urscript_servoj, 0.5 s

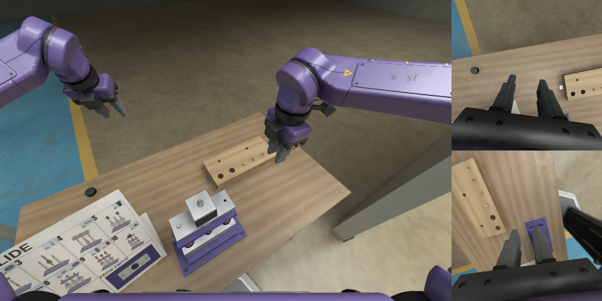R joints 140 40 60 114 96 99 96, 418 -137 343, 0 0 -100, -91 -41 0, 24. L joints 134 62 64 100 65 104 12, 546 331 384, 34 6 -94, 17 -99 0, 38. Torso joints 750. Base. Head 0 50. Camera 127 0 701, 64 0 -77, 0 -100 0
servoj([2.4511, 0.7055, 1.0432, 1.9818, 1.6686, 1.7341, 1.6742]) # right
rq_move(189) # right
servoj([2.3419, 1.0768, 1.1243, 1.7505, 1.1301, 1.8190, 0.2128]) # left
rq_move(151) # left
set_torso([0.750])
set_base([0.000, 0.000, 0.0000])
set_head([-0.0011, 0.8720])

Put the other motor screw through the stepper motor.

servoj([2.2674, 0.6472, 0.9777, 1.8341, 1.5941, 1.5863, 1.2141]) # right
set_base([0.000, 0.000, -0.0004])
